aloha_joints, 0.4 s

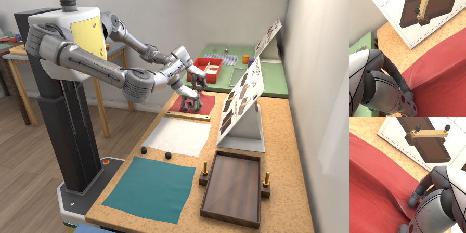R joints 69 14 -75 87 -149 85 -91, 564 123 4, 1 0 -100, 100 0 1, 20, tips 16 25 122, 17 75 124, 7 47 80, -11 43 71. L joints 14 51 -31 124 22 -76 52, 561 310 35, 1 0 -100, -100 -1 -1, 0, tips 20 -51 121, 18 -66 123, 7 -49 68, -11 -47 60. Torso joints 719. Base. Camera 829 -981 627, -26 82 -50, 96 29 -3
[0.240, 0.888, -0.544, 2.173, 0.391, -1.329, 0.903, 0.00, 0.020, -0.051, 0.121, 0.018, -0.066, 0.123, 0.007, -0.049, 0.068, -0.011, -0.047, 0.060, 1.196, 0.236, -1.315, 1.522, -2.606, 1.475, -1.595, 0.19, 0.016, 0.025, 0.122, 0.017, 0.075, 0.124, 0.007, 0.047, 0.080, -0.011, 0.043, 0.071, 0.719, 0.000, 0.000, 0.000]

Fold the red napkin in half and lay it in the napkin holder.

[0.241, 0.888, -0.544, 2.174, 0.391, -1.330, 0.904, 0.00, 0.021, -0.062, 0.116, 0.020, -0.055, 0.118, 0.007, -0.049, 0.068, -0.011, -0.047, 0.060, 1.191, 0.233, -1.319, 1.516, -2.609, 1.470, -1.596, 0.00, 0.017, 0.041, 0.119, 0.020, 0.060, 0.119, 0.007, 0.047, 0.076, -0.011, 0.043, 0.068, 0.719, 0.000, 0.000, 0.000]
